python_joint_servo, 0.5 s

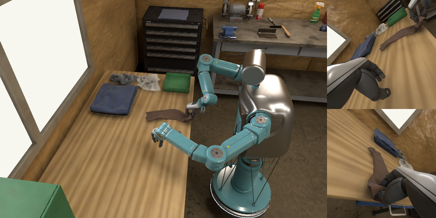R joints 114 12 -110 121 64 -98 137, 451 -57 869, 3 -1 -100, 89 -45 4, 0, tips 14 44 122, 21 57 125, 3 57 124. L joints 92 48 -76 79 99 -62 -29, 619 240 902, 0 0 -100, -57 82 0, 31, tips 15 -24 124, 21 -70 125, 4 -70 125. Torso joints 210. Base. Camera 444 1211 1979, 11 -76 -64, -99 -15 1
right.servo_j([1.990, 0.215, -1.918, 2.118, 1.109, -1.704, 2.392])
right.gripper.move(0.000)
right.move_thumb(0.014, 0.044, 0.122)
right.move_index(0.021, 0.057, 0.125)
right.move_middle(0.003, 0.057, 0.124)
left.servo_j([1.611, 0.842, -1.320, 1.382, 1.729, -1.085, -0.500])
left.gripper.move(0.031)
left.move_thumb(0.015, -0.024, 0.124)
left.move_index(0.021, -0.070, 0.125)
left.move_middle(0.004, -0.070, 0.125)
torso.move(0.210)
base.move(0.000, 0.000, 0.000)

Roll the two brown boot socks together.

right.servo_j([1.967, 0.373, -1.809, 2.002, 1.292, -1.552, 2.125])
right.move_thumb(0.020, 0.073, 0.105)
right.move_index(0.020, 0.033, 0.114)
right.move_middle(0.005, 0.046, 0.119)
left.move_middle(0.004, -0.069, 0.125)
